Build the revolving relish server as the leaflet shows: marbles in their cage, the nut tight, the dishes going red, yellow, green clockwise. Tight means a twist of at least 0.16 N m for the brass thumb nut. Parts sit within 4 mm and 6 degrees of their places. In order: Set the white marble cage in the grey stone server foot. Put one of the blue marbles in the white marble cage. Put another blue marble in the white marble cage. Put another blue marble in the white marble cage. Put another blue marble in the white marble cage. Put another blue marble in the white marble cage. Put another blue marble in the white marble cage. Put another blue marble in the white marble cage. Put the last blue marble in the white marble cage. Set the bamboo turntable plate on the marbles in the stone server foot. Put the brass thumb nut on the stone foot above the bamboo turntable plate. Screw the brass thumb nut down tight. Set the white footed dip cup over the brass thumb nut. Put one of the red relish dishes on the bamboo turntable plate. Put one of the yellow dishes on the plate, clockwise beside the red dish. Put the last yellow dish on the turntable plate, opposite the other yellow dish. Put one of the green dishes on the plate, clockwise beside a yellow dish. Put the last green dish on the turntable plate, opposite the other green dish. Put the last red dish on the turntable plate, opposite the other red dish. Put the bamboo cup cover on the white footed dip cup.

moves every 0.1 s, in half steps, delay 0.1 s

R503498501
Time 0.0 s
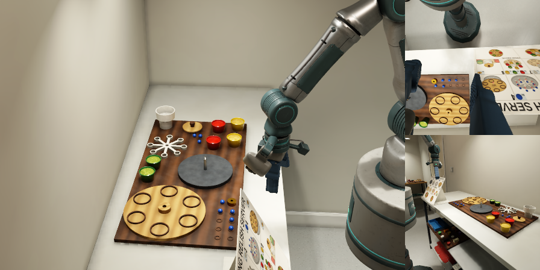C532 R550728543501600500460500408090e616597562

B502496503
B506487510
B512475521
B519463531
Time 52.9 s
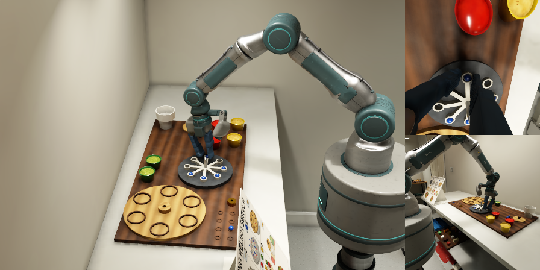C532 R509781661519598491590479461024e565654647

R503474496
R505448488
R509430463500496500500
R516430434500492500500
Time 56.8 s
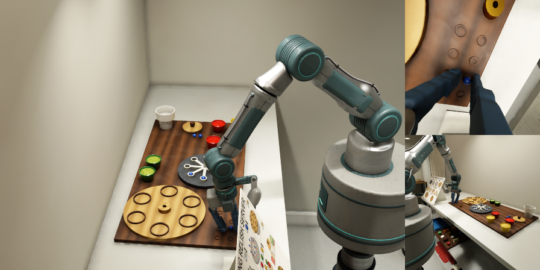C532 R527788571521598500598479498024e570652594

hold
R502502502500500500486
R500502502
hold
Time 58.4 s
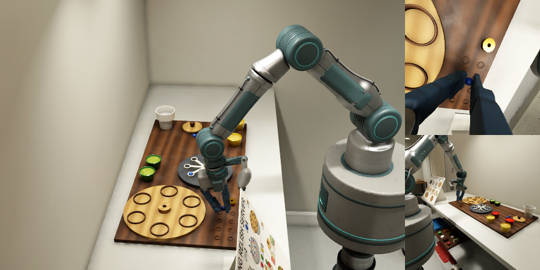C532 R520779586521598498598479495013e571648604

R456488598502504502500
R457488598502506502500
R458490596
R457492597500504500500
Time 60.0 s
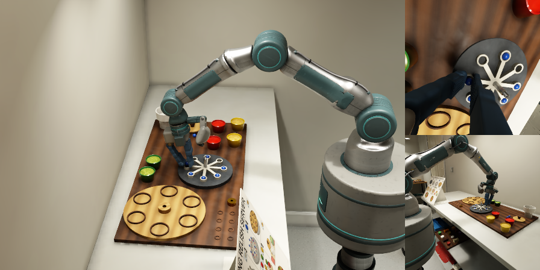C532 R490781648521598496597479486013e555665638

hold
hold
R501498498
R501498496
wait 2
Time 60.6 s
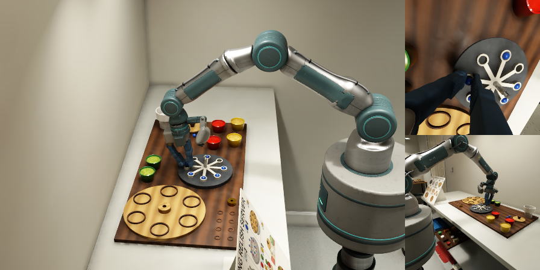C532 R490781648521598496597479486013e555665638

hold
R506496499500500500510
R508496498
hold
hold
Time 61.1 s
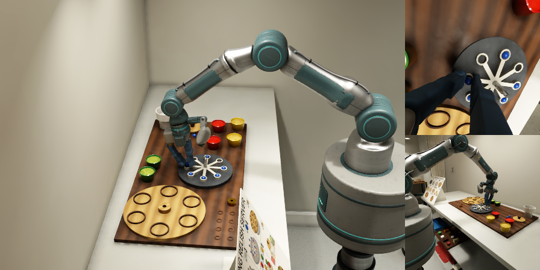C532 R491781647521598496597479486021e556664638

R502498500
hold
hold
hold
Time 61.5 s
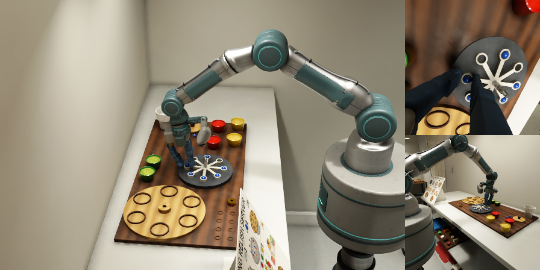C532 R491781647521598496597479486024e556664638

hold
hold
hold
hold
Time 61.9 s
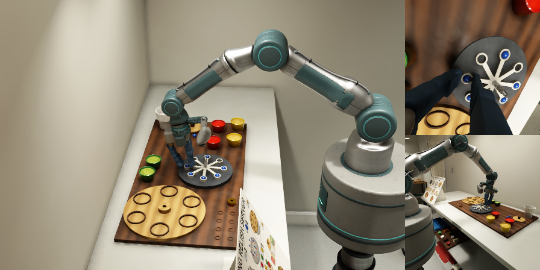C532 R491781647521598496597479486024e556664638

R503478505500504500500
R503460512500512500500
R506460523501522502500
R510476533500530500500
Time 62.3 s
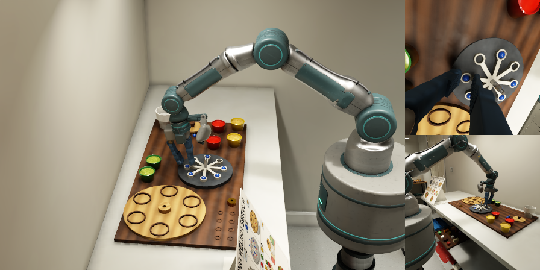C532 R491777648520598495596479482024e557663638

R509490539500536500500
R508496540500538500500
R509500540500538500500
R509500539500538500500
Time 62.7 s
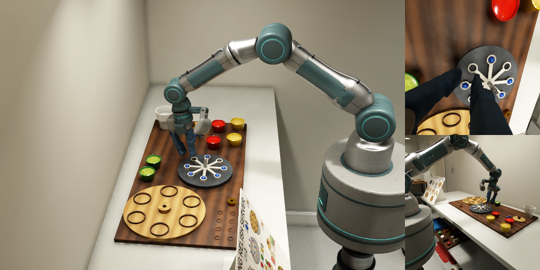C532 R492775656519598491589479460024e559661644

R510500539500538500500
R510498538500538500500
R509498540500538500500
R509500539500538500500
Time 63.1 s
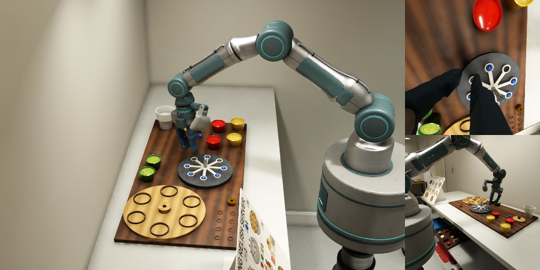C532 R494775664516598486575479437024e560661649

R509500539502536501500
R509500539502536501500
R510498537500538500500
R509500537500538500500
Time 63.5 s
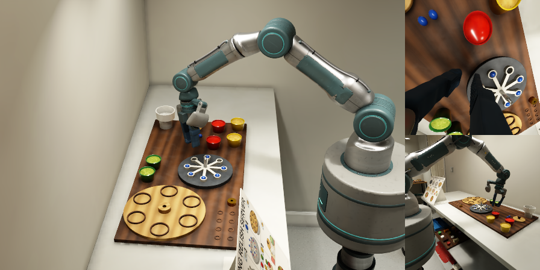C532 R495776673512598483556479420024e562661655

R508500539500538500500
R509500538500538500500
R509498538502538501500
R508498537502536500500
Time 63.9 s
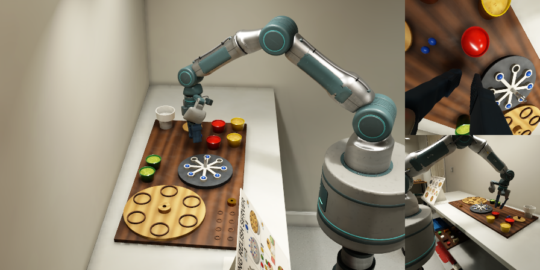C532 R496776681507598479531478408024e565661660

R508498538500536500500
R509500537500538500500
R509500538502538500500
R508498538502538502500
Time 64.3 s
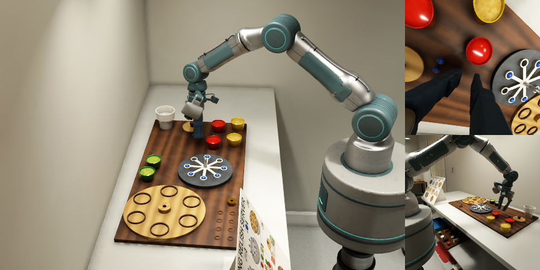C532 R498776689502598478506478403024e567661665

R508498537500538502500
R509500539500538500500
R509500537500534500500
R509500533502532499500
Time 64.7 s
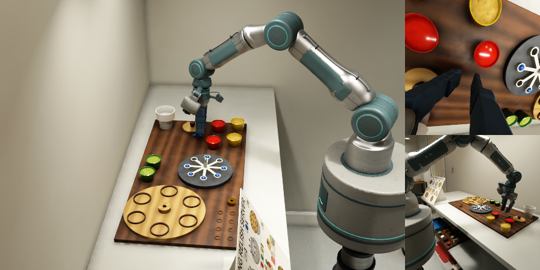C532 R499777697496598479479479405024e569661669

R507498523502526499500
R505498515500518500500
hold
hold
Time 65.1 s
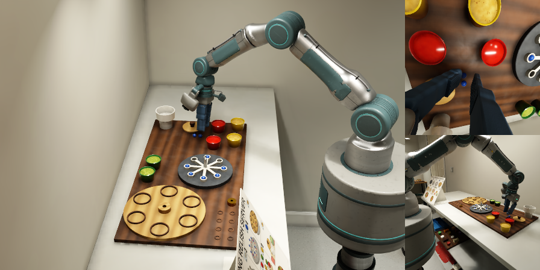C532 R500777703493598480461479410024e571661672

R501496497
hold
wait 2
R501518497
R500538496
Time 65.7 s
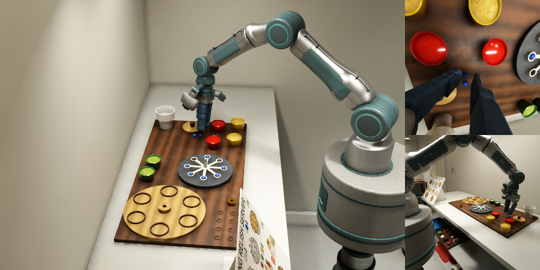C532 R500777703492598480461479410024e571661672

R502548495
R501540497
R503528496
R503518498503500501500
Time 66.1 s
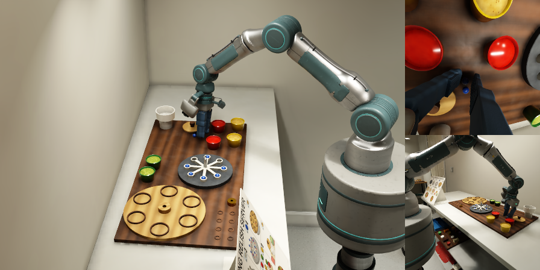C532 R500786703493598480461479410024e568666673

R502506499
hold
R501500497
hold
R501500497498500501487
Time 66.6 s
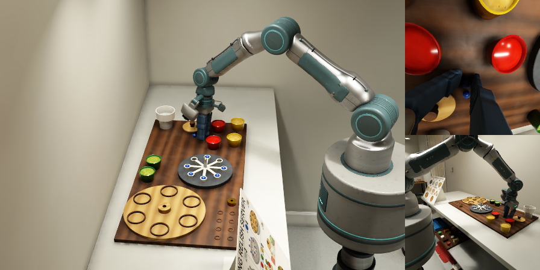C532 R500788703492598481461480410023e568667673

R502500499
R504500503
R503500501500500500500
R504500500500500500495
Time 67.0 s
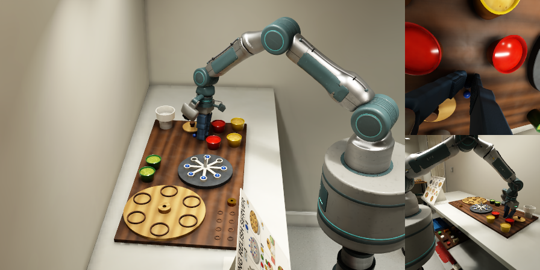C532 R500788703492598480461479410014e568667674

hold
R503500498500500500495
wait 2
R503478498
R503454496
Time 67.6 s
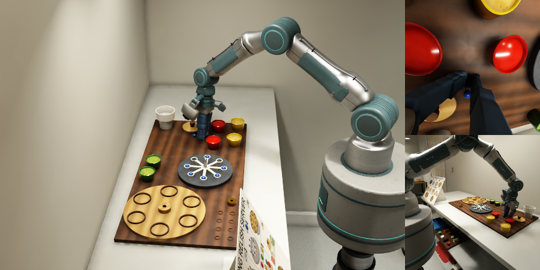C532 R500788703492598480461479410013e568667674

R501436486502494499500
R500440468502488499500
R496454443500478500500
R494472422500470500500
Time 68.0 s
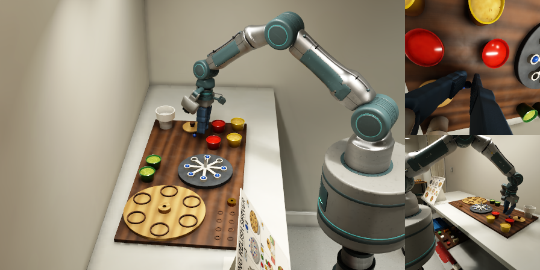C532 R500779701493598481465480409013e570661670

R494486410499464498500
R495492408498464501500
R497494409498464501500
R497494410498464500500
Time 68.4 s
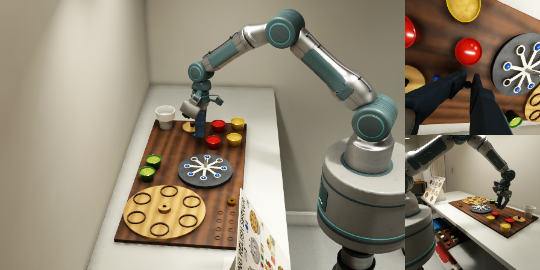C532 R499775684498598480487479403013e569656662

R494494410500464500500
R494500410500466500500
R495512420498470500500
R497522436498474500500
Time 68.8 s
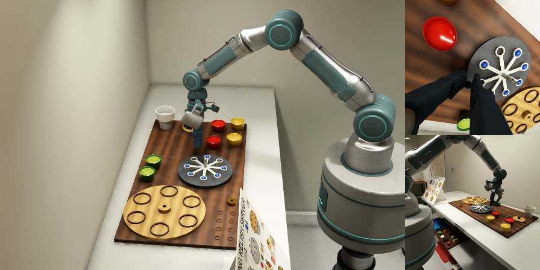C532 R497775666502598480512480403013e567654652

R499528462498484500500
R502526482
R503514496
hold
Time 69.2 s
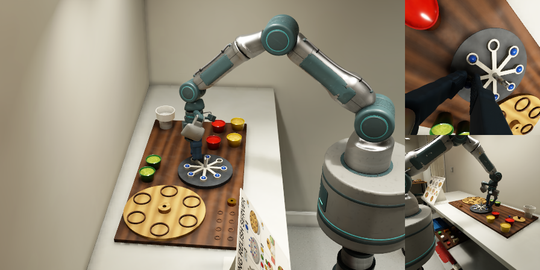C532 R497780657505598479524479405013e564656649

R502498500
hold
R502498498500500500511
R503498496
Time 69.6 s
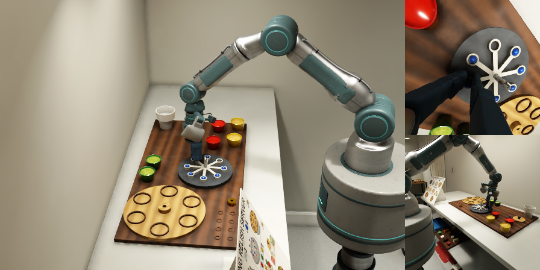C532 R497781657505598479523478405013e563657649

R503496494
hold
hold
R502498498
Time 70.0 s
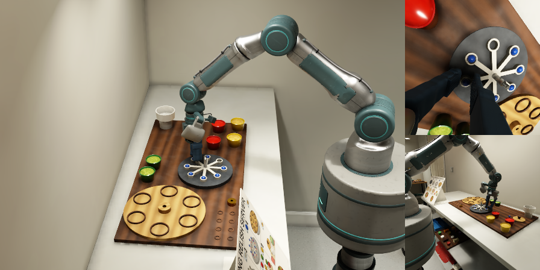C532 R497781656505598479523478405024e564656649

hold
hold
hold
hold
hold
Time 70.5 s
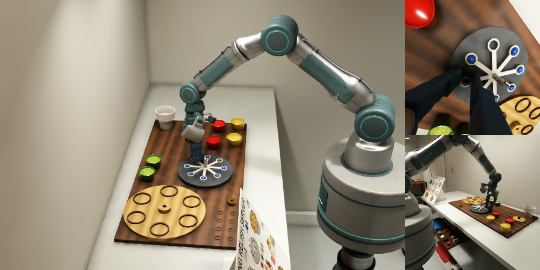C532 R497781656505598479523478405024e564657648

R501478504502504500500
R501462510502510500500
R499460522500520500500
R498476532500530500500
R495490540500536500500
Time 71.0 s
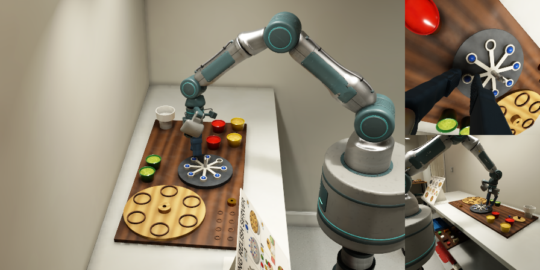C532 R497776659504598479517479404024e566654649

R496496542500536500500
R496500542500536500500
R497500541500536502500
R497500539500538502500
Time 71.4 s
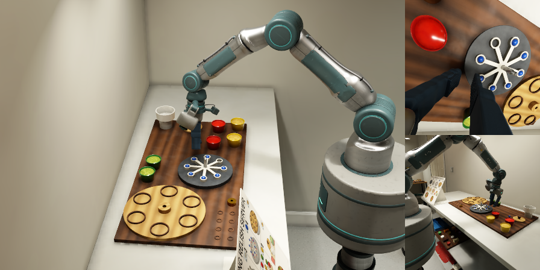C532 R495775667499598479492479403024e567654653

R498500540500538500500
R497500541502536499500
R496500543502536499500
R498500541501538502500
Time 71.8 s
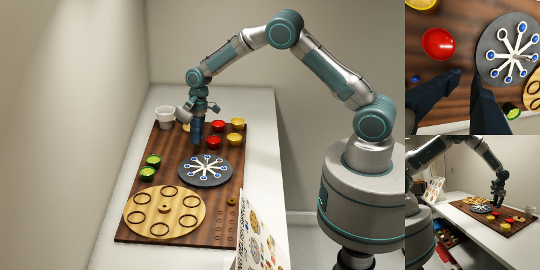C532 R494775676493598480466479408024e568655658

R498500540501538502500
R498498540500536500500
R495498539502536499500
R496500541501536501500
